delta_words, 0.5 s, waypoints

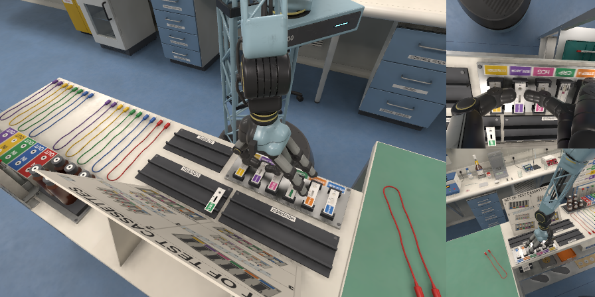R 77 541 396, 5 100 -3, 87 -6 -49, 13, tips 0 -20 158, 30 120 162, 0 16 160, -30 115 164. Camera 565, -4 75 66, 100 5 0

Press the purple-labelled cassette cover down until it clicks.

R right 0 open 8t500497500i500503497m500505500r500506496
